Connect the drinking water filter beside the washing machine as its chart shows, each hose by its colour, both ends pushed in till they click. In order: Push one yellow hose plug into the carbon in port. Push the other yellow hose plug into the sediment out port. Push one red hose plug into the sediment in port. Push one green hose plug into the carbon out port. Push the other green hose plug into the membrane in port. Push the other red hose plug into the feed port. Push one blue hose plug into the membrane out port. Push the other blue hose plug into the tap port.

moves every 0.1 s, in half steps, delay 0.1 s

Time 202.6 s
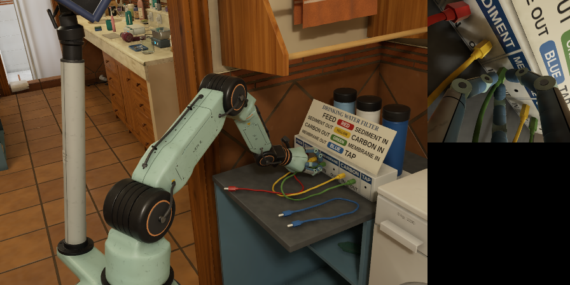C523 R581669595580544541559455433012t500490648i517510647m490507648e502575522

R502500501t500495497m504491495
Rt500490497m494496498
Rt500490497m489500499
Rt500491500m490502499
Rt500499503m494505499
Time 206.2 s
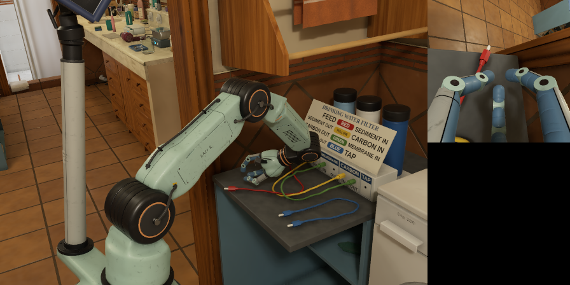C523 R517667577424555534510458590018t500484647i517510647m486508646e515576510

R472514500499460497500
R480514501500474500500
R489508500500488500500
R497502501500496500500
hold
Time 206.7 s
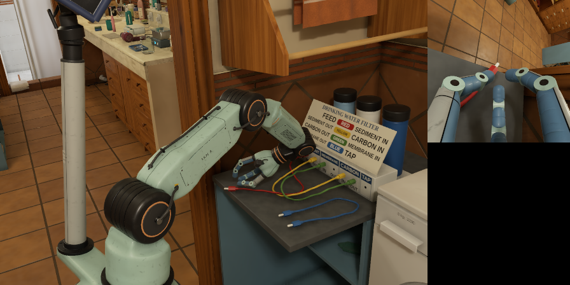C523 R511670576418556512485459590018t500484647i517510647m486508646e514585517

hold
R498510499
R494520498
R492526499500498500500
R488526502
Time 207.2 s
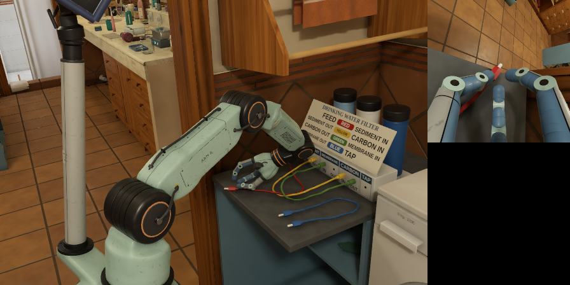C523 R510673576418556512485459590018t500484647i517510647m486508646e514587518

R490524503
R492520503
R497512503
R500506500
R500506500m500500501
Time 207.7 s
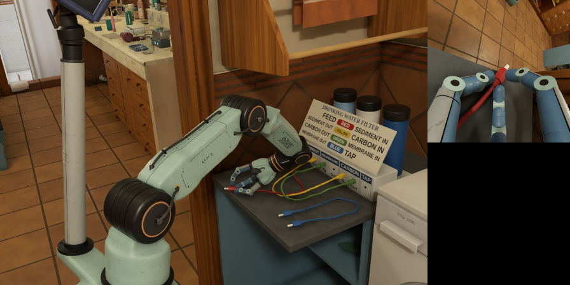C523 R508677577418556511484459590017t500485646i517510647m487508646e514590519

Rt500498502
Rt500496502m499498501
Rt500494503m498498501
Rt500492503m497497501
R499504502t500491503m496497500
R500502500
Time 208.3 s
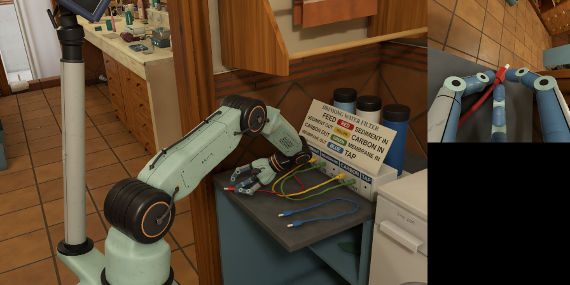C523 R509677577418556511484459590016t500486647i517510647m488508647e514590519

hold
hold
Rt500508500m507498500
Rt500513499m510497500
Rm510498500
Rt500509498m510496499
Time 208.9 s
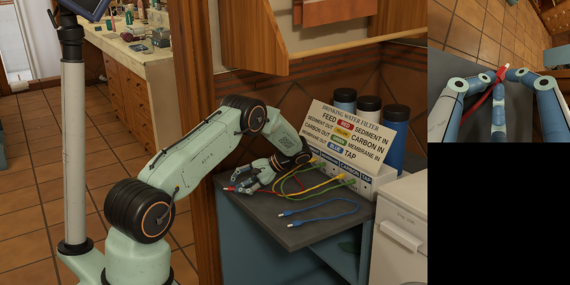C523 R509678577418556511484459590013t500489648i517510647m490507648e514590519

Rt500508498m511490495
Rt500509498m513485491
hold
hold
Rm511485491
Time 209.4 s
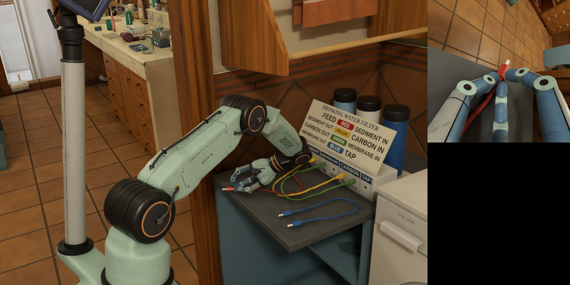C523 R509678577418556511484459590010t500493650i517510647m492510650e514590519

hold
hold
R500496500
R502490501
R502484501
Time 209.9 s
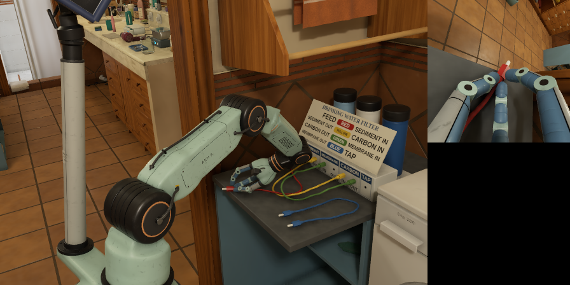C523 R509677577418556511484459590010t500492650i517510647m492509650e514590519

R504482500
R503488499
hold
hold
R503490503
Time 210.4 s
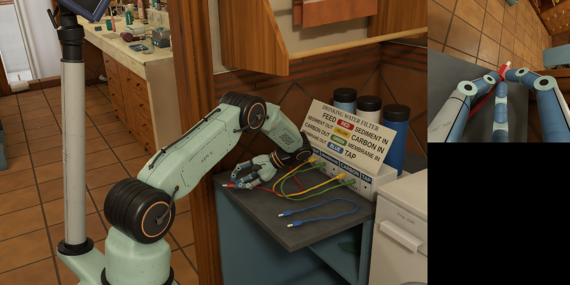C523 R509674577418556511484459590010t500492650i517510647m492509650e514588518

R508480507500504500500
R512480509500514500500
R513484511500526500500
R515486512497536501500
R519488516497544501500
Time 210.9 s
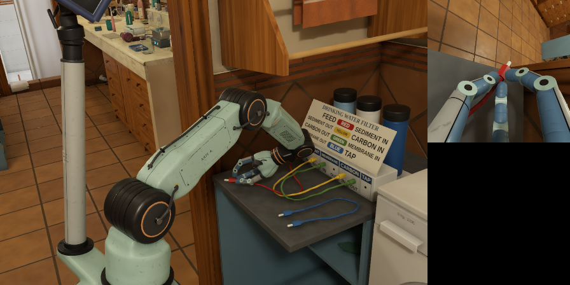C523 R511670579419556519493459591010t500492650i517510647m492509650e514584516

R524490520497552501500
R525490523497558501500
R527492525497560501500
R526494527497560501500
R528494528499560502500
